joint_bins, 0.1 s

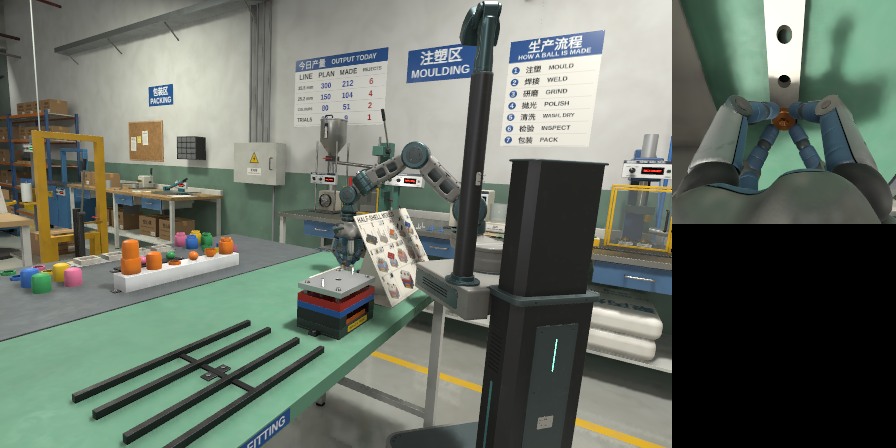R joints 13 -67 40 90 0 50 57, 481 321 852, 0 0 -100, 100 -4 0, 26, tips 0 -22 157, 22 0 157, 0 23 157, -24 0 157. Torso joints 581. Base. Camera -894 746 1207, 95 -26 -15, -26 -97 5

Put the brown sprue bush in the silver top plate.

128 128 128 128 128 128 128 17 128 128 128 128 128 128 128 128 128 128 128 128 128 128 128 128
